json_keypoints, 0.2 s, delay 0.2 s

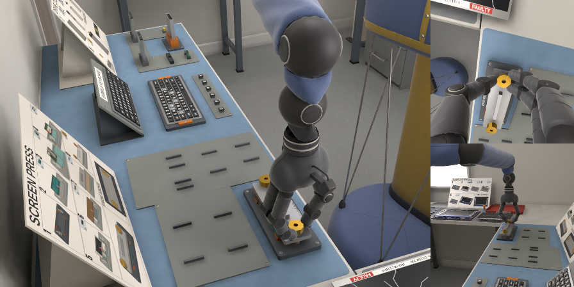R 786 303 58, 0 0 -100, 100 -9 0, 20, tips 0 -21 176, 15 21 177, -15 20 177. Camera 1212 802 703, -38 -73 -57, -86 50 -7
{"arm": {"points": [786.5, 303.1, 178.1, 766.4, 304.8, 58.1, 806.1, 301.2, 58.0], "thumb": [0.0, -21.4, 175.7], "index": [15.2, 21.4, 177.1], "middle": [-15.2, 20.5, 177.0]}}

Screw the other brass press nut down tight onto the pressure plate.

{"arm": {"points": [787.2, 300.9, 188.6, 768.5, 288.7, 68.7, 805.5, 312.1, 68.6], "thumb": [0.0, -23.4, 175.8], "index": [15.2, 22.7, 177.0], "middle": [-15.2, 22.0, 177.0]}}
